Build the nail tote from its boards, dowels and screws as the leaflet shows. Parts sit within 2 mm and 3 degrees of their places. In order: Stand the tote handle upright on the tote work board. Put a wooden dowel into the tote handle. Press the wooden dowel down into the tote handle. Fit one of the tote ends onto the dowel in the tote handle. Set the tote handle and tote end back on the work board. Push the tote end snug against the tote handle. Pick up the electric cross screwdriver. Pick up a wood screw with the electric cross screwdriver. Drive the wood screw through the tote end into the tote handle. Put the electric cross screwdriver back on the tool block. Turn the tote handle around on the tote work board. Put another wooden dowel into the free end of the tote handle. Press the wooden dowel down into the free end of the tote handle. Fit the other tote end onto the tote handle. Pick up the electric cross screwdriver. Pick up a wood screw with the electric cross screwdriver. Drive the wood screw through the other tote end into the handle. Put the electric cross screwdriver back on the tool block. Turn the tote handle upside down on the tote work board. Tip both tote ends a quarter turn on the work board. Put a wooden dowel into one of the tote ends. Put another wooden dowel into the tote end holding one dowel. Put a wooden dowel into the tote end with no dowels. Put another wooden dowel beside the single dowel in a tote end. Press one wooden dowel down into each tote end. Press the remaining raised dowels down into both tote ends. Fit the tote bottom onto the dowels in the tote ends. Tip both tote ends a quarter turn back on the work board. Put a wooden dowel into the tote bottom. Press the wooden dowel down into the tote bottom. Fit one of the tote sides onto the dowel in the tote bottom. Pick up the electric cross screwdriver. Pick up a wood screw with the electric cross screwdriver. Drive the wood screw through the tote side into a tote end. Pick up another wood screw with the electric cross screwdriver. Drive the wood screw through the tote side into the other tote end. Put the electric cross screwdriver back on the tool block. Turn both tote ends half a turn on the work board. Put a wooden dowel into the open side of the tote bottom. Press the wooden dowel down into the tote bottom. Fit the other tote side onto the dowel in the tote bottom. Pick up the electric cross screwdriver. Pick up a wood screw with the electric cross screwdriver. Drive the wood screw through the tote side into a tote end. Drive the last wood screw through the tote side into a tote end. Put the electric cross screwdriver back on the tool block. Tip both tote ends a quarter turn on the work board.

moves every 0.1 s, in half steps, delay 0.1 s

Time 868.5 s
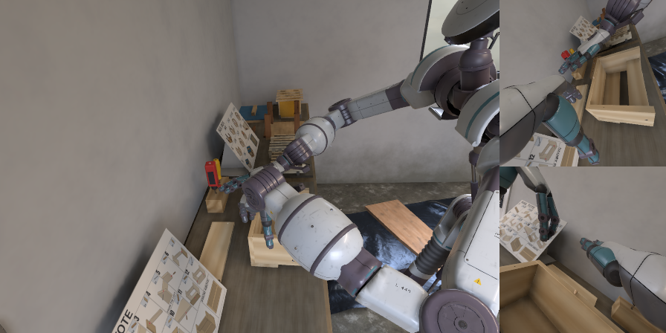C529 R490672497462589475413457479035t573628592i538678619m506689626e600638612 L493660442500600500544500410119t521512652i529372654m506371654e577636340

R540436584516474487500e531370576 L416520576499450502500
R545432588517472485500 L412526578499446502500
R544430589517472483500 L414538572499444504500
R547436589517472483500 L418556567499444504500
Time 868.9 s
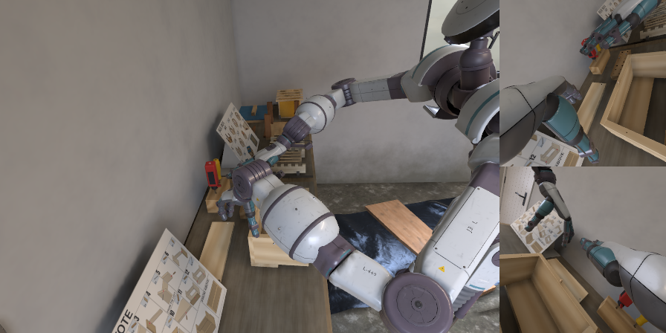C529 R498661513472594479415466460035t573628592i538678619m506689626e606616626 L477663456502600500570499429118t521511653i529373654m506372654e566640355

R548446593517472483500 L423566564499446504500
R550456597517470483500 L426572564499446504500
R551470603517470483500 L428578560499448504500
R553478604515472484500 L434580557499450504500
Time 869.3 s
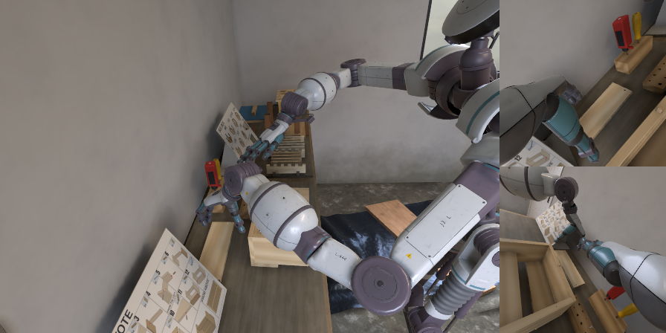C529 R508651531485598487421480441035t573628592i538678619m506689626e617599635 L461675468502600500592498460118t521511653i529373654m506372654e559647374

R552486601515474484500 L449576544499460504500
R548486593515476484500 L466568529498474506500e495520555
R538488571513480487500 L483554512499486504500
R526492547509486489500e519484508 L493538502
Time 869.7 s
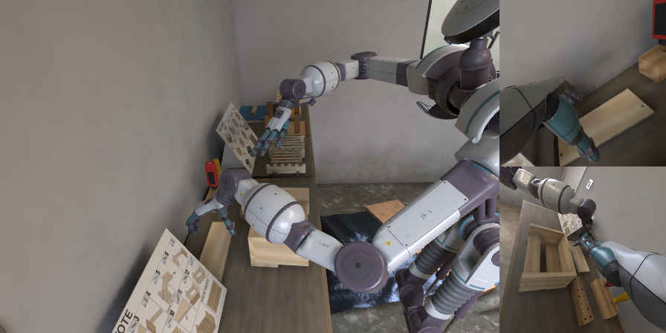C529 R519647551496600496432494427035t573628592i538678619m506689626e629593640 L451690478501600500599499486118t521511653i529373654m506372654e556653391

R512498523 L498520499
R505500509 L501508498499500502500
R500500503501500498500 L500500500
hold
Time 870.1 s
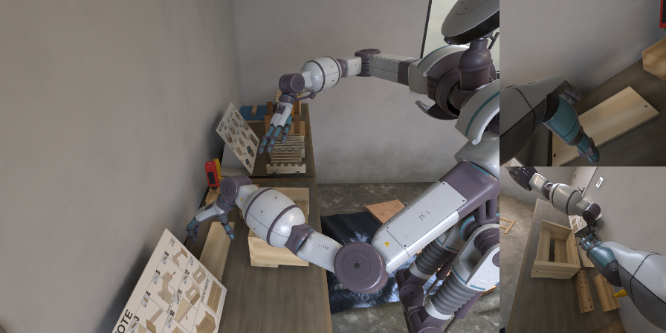C529 R523646558500600500437500422035t573628592i538678619m506689626e632591641 L450696478500600500599500489118t521511653i529373654m506372654e557654393

L500502500
hold
hold
R498498499
hold
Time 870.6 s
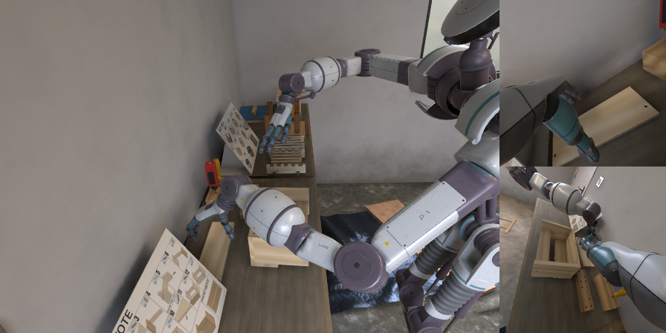C529 R523646558500600500437500422035t573628592i538678619m506689626e632591641 L450695478500600500599500489118t521511653i529373654m506372654e556654393

R500498500
hold
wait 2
L500510500t500497501i500504501m500504501
L502522501t500496501i500505501m500502500
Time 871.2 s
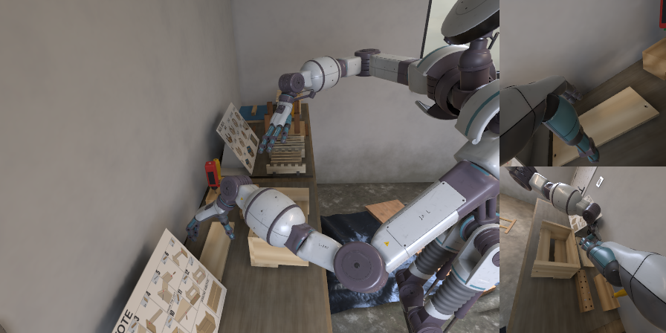C529 R523646558500600500437500422035t573628592i538678619m506689626e632591641 L450695478500600500599500489118t521511653i529373654m506372654e556654393

L500538503t500482504i500513503m500507501
L499544504t500498500i500501500m500502500
L500542503t500493501i500504500m500503500
L502536501t500485501i500509501m500506500
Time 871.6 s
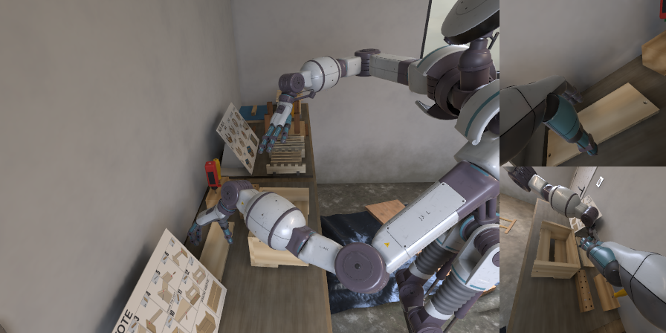C529 R523646558500600500437500422035t573628592i538678619m506689626e632591641 L450702479500600500599500489099t521500655i529382656m506377655e558656394

L500530500t500505499i500497499m500500499
L502528501t500509498m500498500
L500522500
R500500500 L500516500
